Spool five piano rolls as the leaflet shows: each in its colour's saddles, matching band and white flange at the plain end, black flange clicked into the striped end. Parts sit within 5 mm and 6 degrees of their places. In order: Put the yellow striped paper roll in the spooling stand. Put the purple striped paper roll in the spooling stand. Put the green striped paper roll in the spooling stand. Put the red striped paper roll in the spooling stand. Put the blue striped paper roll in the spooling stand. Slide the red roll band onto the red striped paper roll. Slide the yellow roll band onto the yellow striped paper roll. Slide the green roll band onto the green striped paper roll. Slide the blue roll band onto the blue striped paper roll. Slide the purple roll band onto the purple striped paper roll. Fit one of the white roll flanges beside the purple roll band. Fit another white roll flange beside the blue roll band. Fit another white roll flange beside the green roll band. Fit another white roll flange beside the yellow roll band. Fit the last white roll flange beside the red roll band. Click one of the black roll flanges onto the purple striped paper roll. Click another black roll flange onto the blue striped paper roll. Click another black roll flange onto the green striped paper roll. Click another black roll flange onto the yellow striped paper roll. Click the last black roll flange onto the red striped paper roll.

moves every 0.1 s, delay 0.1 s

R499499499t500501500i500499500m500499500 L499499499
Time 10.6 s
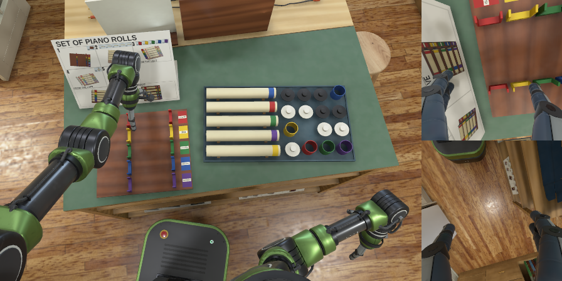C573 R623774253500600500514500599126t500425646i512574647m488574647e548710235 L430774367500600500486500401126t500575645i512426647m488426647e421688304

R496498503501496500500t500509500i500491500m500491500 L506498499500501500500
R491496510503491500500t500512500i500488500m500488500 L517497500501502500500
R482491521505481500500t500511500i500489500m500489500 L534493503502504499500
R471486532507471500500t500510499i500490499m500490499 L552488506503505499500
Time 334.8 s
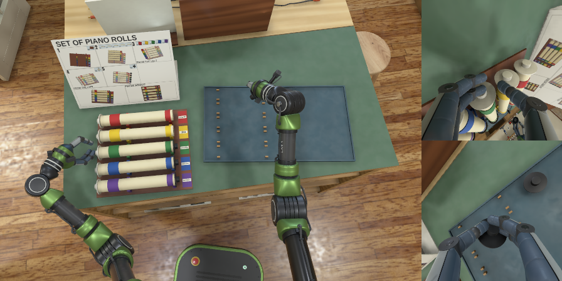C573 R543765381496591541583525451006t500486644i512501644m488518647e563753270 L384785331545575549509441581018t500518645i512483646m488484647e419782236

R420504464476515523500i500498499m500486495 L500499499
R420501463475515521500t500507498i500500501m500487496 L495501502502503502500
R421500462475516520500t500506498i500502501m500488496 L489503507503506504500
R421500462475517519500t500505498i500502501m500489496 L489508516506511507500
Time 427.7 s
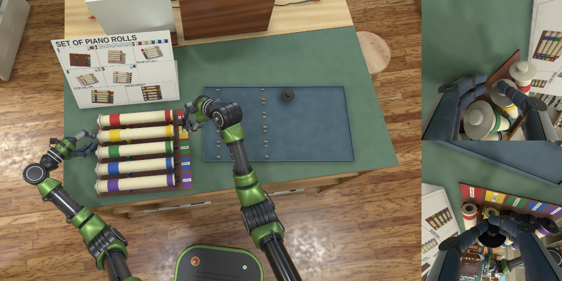C573 R479770353449586493537514408008t500485645i512503644m488518647e541755264 L383790340546574549531435569017t500518645i512483646m488484647e415777242

hold
hold
hold
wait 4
R504490502502500500500 L495498498
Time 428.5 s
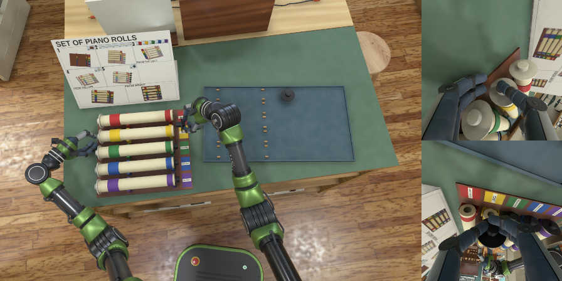C573 R478772353449586493537514408008t500485645i512503644m488518647e541756264 L384790340546574549531435569017t500518645i512483646m488484647e415777242

R506483505 L490498498
R506486502 L492498498
R504496498499500500500 L499499499
R500507495 L506499500
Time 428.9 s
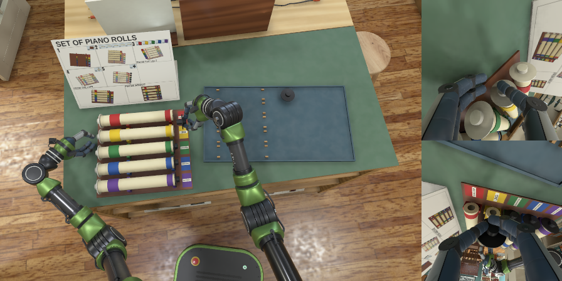C573 R479768354449586494537515408008t500485645i512503644m488518647e541755265 L382790340546574549531435569017t500518645i512483646m488484647e414776242

R497511495 L510499500
R496510496
L505499499
hold
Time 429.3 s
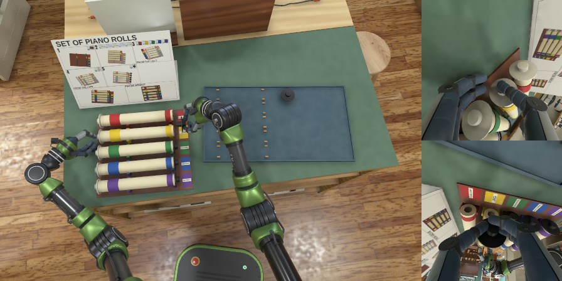C573 R479771353449586493537514408008t500485645i512503644m488518647e541756264 L384790340546574549531435569017t500518645i512483646m488484647e415777242

hold
hold
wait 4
R503489502501500500500 L495499498
R506482505502500501500 L490499498
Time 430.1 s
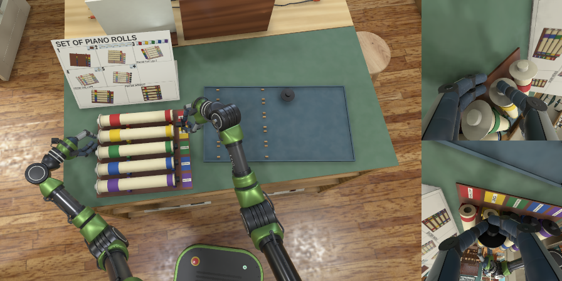C573 R478772353449586493537514408008t500485645i512503644m488518647e541756264 L384790340546574549531435569017t500518645i512483646m488484647e415777242

R506486502501500500500 L493498498
R504497497499500500500 L500498499499500500500
R500507495 L506499499
R497511496 L509499499
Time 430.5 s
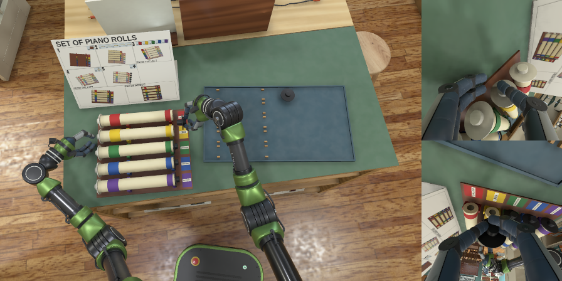C573 R479768354449586493537515408008t500485645i512503644m488518647e541755265 L382790340546574549531435569017t500518645i512483646m488484647e414776242

R496510497 L508499499
hold
hold
hold
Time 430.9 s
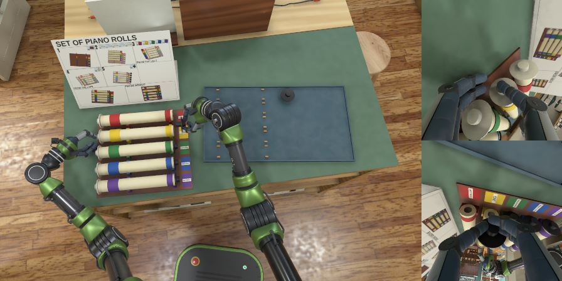C573 R478771353449586493537514408008t500485645i512503644m488518647e541756264 L384790340546575549531435570017t500518645i512483646m488484647e415777242

hold
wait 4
R504489502501500500500 L495499499
R506482504502500500500 L490499498
R506485502 L492498498
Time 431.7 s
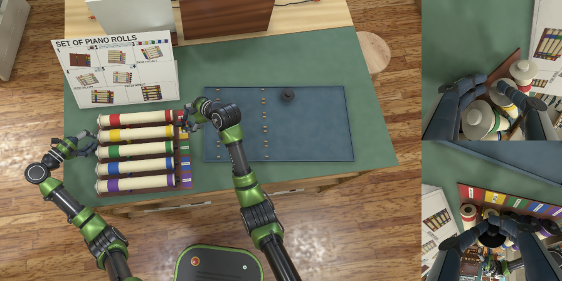C573 R479770353449586493537514408008t500485645i512503644m488518647e541756264 L384790340546575549531435570017t500518645i512483646m488484647e415777242

R504497497499500500500 L499499498
R500507495 L506499499
R496512495 L509499500
R496510497 L508499500
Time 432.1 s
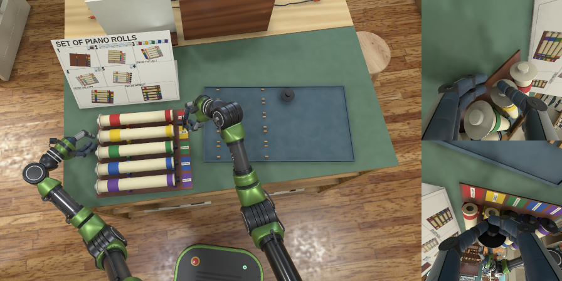C573 R479769353449586493536514408008t500485645i512503644m488518647e541755265 L383790340546575549531435570017t500518645i512483646m488484647e414776242

hold
hold
hold
hold
hold
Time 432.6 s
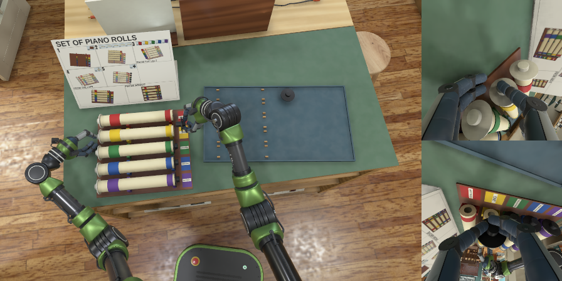C573 R478772353449586493537514408008t500485645i512503644m488518647e541756264 L384790340546575549531435570017t500518645i512483646m488484647e415777242

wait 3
R504490501501500500500 L495498498
R506483504502500501500 L490498498
R506486502501500500500 L492498498
R504496497 L499499498501500500500
R499506494499500500500 L506499499
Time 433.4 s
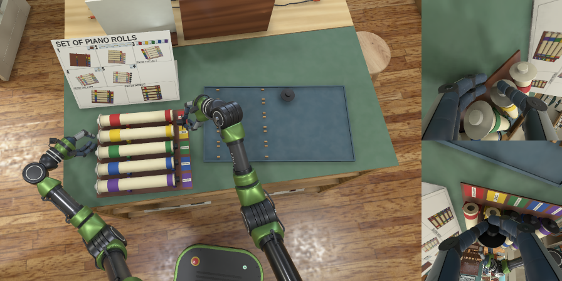C573 R479768354449586494536515408008t500485645i512503644m488518647e541755265 L382790340546575549532435570017t500518645i512483646m488484647e414776243

R496511495499500500500 L509498499
R496510497 L508498500
R498506498
hold
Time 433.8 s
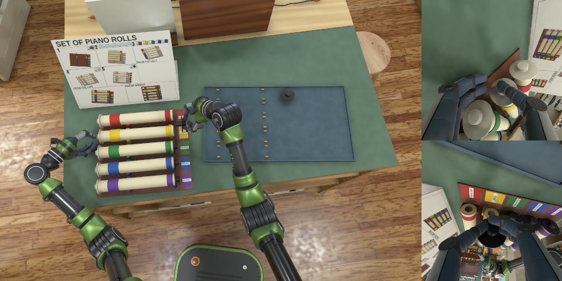C573 R479771353449586493536514408008t500485645i512503644m488518647e541756264 L384790340546574549531435569017t500518645i512483646m488484647e415777242

hold
hold
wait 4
R505490502 L495499498
R508484504501500501500 L490499498
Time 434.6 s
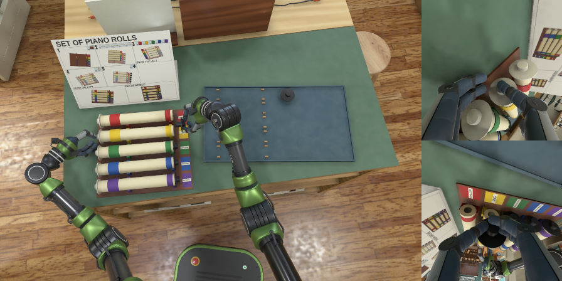C573 R478772353449586493536514408008t500485645i512503644m488518647e541756264 L384790340546574549531435569017t500518645i512483646m488484647e415777242

R507487501 L492499498
R503496497500500500500 L499499498
R498506495 L506499499
R495510495 L509499499
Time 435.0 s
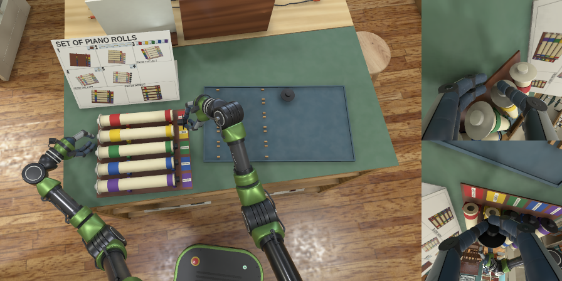C573 R480768354449586493536515408008t500485645i512503644m488518647e541755265 L382790340546574549531435569017t500518645i512483646m488484647e414776242

R495509497 L508499500
hold
L503498499
hold
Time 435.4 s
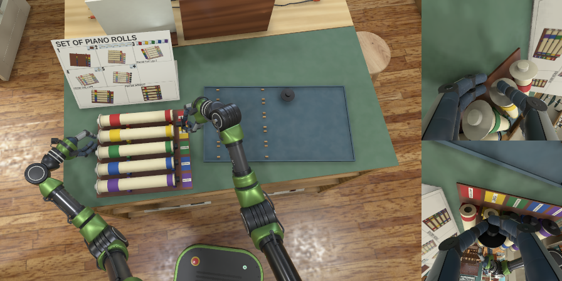C573 R478771353449586493536514408008t500485645i512503644m488518647e541756264 L384790340546574549531435569017t500518645i512483646m488484647e415777242

hold
R501499498
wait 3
R505491502 L495499499
R508485504501500501500 L490499498
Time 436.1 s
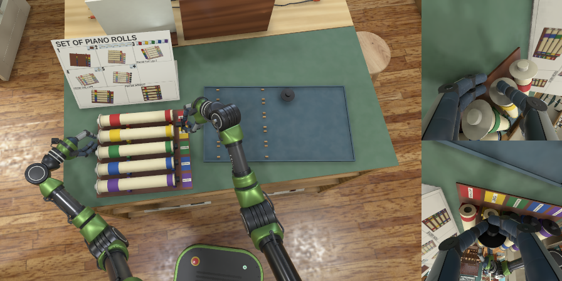C573 R478771353449586493536514408008t500485645i512503644m488518647e541756264 L384790340546574549531435569017t500518645i512483646m488484647e415777242

R507487502 L492499498
R503496497500500500500 L499499498
R498506495499500499500 L506499499
R495510495 L509498500
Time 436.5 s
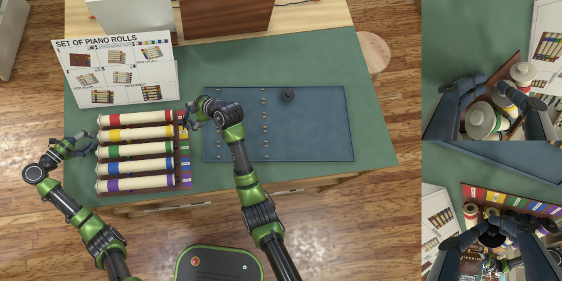C573 R480769353449586493536514408008t500485645i512503644m488518647e541755265 L383790340546574549531435569017t500518645i512483646m488484647e414776242

R496509497 L508499500
hold
hold
hold
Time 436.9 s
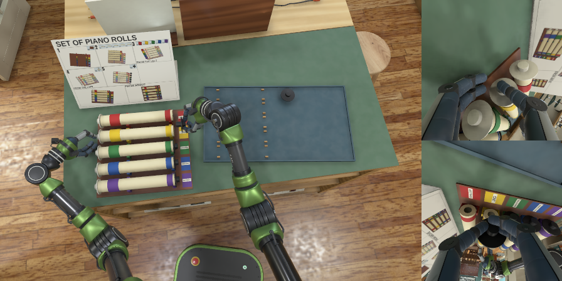C573 R478772353449586493536514408008t500485645i512503644m488518647e541756264 L384790340546574549531435569017t500518645i512483646m488484647e415777242

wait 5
R505491502501500501500 L495498498
R508484504 L490498498
R507487502 L492498498
R503496497500500500500 L499499499
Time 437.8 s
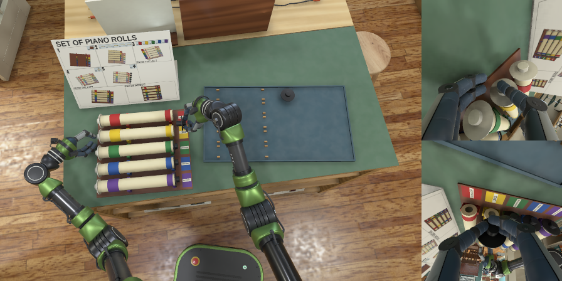C573 R479770354449586493536515408008t500485645i512503644m488518647e541755265 L383790340546574549532435569017t500518645i512483646m488484647e414777242

R498506495 L506499499
R495510495499500500500 L509499499499500501500
R495509497 L508499499
hold
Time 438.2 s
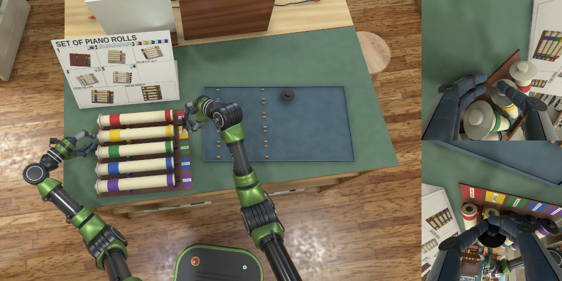C573 R479770353449586493536514408008t500485645i512503644m488518647e541756264 L384790340545575549532435569017t500518645i512483646m488484647e415777242

L503498499500500500500
hold
L501498499
hold
hold
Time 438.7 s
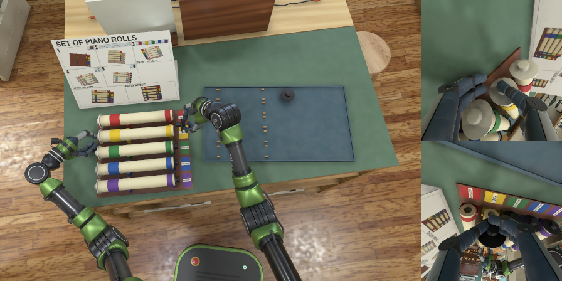C573 R478772353449586493536514408008t500485645i512503644m488518647e541756264 L384790340545575549532436570017t500518645i512483646m488484647e415777242

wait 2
R505490501501500500500 L494499499
R509484504502500501500 L490499498
R508487502501500500500 L492499498
R503496497 L500499499
